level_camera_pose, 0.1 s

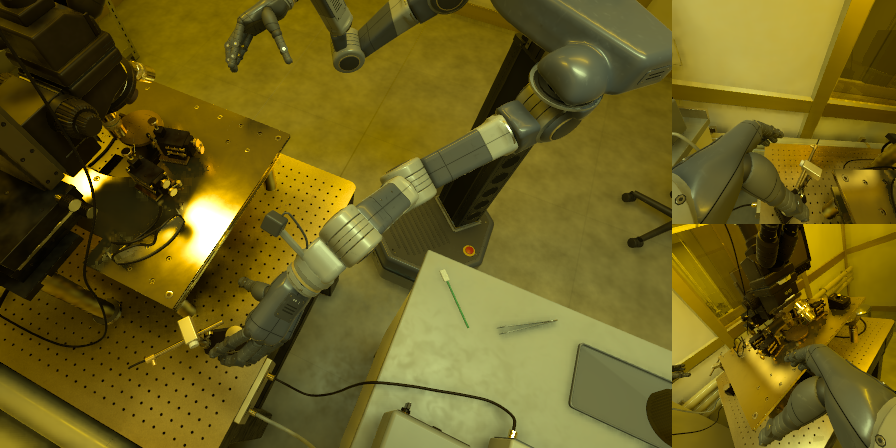R -150 566 680, 11 51 -85, -99 4 -10, 96, tips 15 -12 123, 21 106 124, 4 106 125, -13 107 122, -28 104 102. L -153 613 153, -72 68 13, 21 3 98, 96, tips 15 12 123, 21 -106 124, 4 -106 125, -13 -107 122, -28 -104 102. Camera 1665, 2 89 46, 100 -2 0
R462642420511551415401504490096t500500500i500500500m500500500r500500500l500500500 L462653288428568513521503598096t500500500i500500500m500500500r500500500l500500500

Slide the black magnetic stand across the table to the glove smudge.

L462657288
